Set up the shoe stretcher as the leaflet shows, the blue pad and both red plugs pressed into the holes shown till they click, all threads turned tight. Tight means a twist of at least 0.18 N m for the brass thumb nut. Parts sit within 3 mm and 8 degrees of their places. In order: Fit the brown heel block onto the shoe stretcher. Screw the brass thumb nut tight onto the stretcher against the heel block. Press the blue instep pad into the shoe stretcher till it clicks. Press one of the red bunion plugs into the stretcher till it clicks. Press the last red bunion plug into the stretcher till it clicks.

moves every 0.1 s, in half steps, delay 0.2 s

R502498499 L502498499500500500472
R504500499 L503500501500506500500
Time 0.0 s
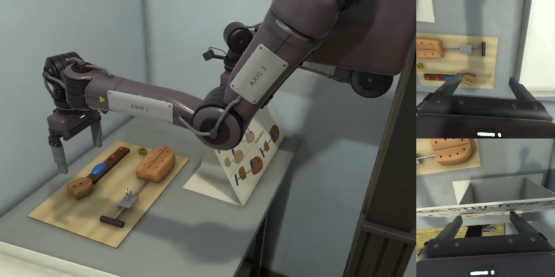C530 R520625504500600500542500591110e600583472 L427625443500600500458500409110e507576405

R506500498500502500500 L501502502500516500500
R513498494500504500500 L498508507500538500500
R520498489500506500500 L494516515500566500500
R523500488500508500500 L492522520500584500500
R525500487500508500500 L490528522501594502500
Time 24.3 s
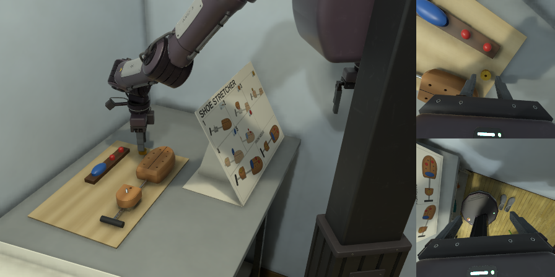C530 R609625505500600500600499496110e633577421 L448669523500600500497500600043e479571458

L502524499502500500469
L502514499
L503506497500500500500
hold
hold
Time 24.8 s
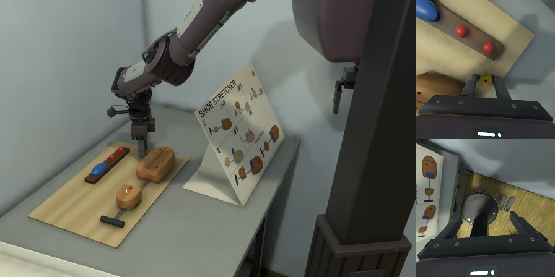C530 R609625505500600500600500496110e633577421 L448675523500600500497500600026e480571460

hold
hold
L500486498
L500470498
L503440497500496500500
L503418488500488500500
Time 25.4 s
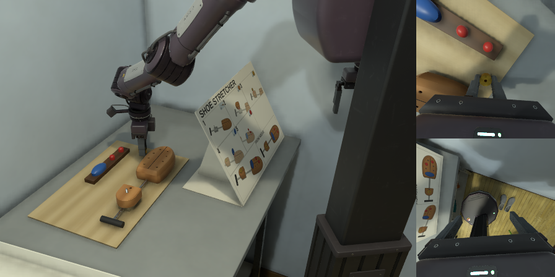C530 R609625505501600500600499496110e633577421 L448672523500600500497500600026e479571458

L502426469500462500500e509512457
L500448452500436498500e524522455
L501474438500418498500e535528453
L501492432498408500500e545530454
L501500430498404500500e554528458
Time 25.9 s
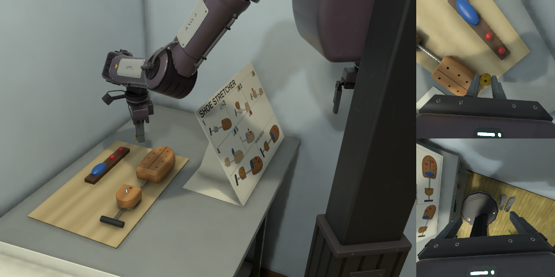C530 R609625505500600500600500496110e633577421 L448657514500600501454499589026e483575445

L501500430500402500500
L502500428500402500500
L502498428500404500500
L501498430498404500500
L499500430498404500500
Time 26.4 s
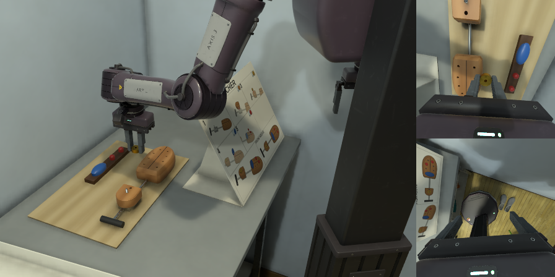C530 R609625505500600500600499496110e633577421 L448657495500600501401500517026e500582434

L499500432500404500500
L501498430500406500500
L501498430500406500500
L501500432500404500500
L501500432500404500500
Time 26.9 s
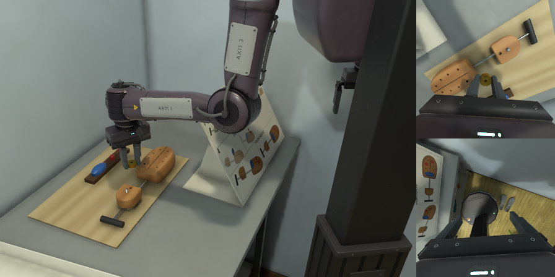C530 R609625505501600500600499496110e633577421 L447657476500600501427501431026e518585432

L500502434500408500500
L500504442498422500500
L501504455498440500500
L501502473500466502500
L501500490500488502500
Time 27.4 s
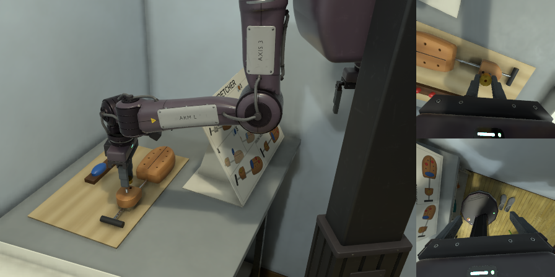C530 R609625505501600500600499496110e633577421 L447658460501600500498500400026e529585434

hold
hold
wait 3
L500502498
L500506500
L500508500
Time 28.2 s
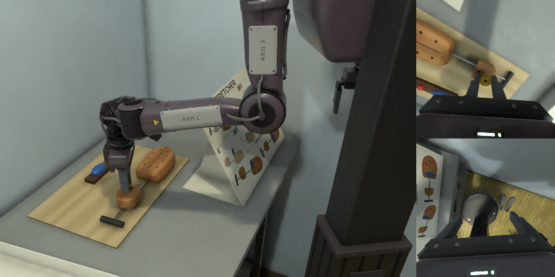C530 R609625505500600500600500496110e633577421 L447658459500600500503500400026e529585433

L500508498
L502508499
L502506499
L502504499
hold
